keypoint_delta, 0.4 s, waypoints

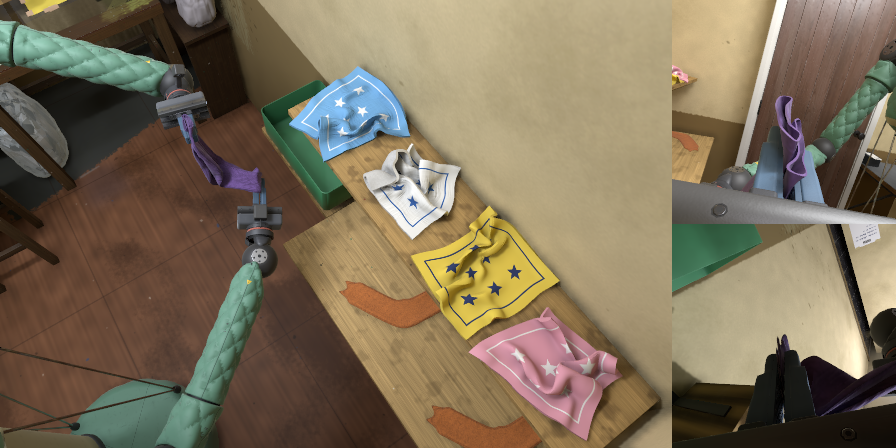R -219 1086 643, -6 -11 99, -97 -21 -8, 4. L -342 889 651, 36 -18 -92, -93 -5 -36, 4. Base. Camera 2079, -2 90 43, 100 2 0

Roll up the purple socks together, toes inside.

R490508495514500498523498502 L456540506534513510523514512 B500500500
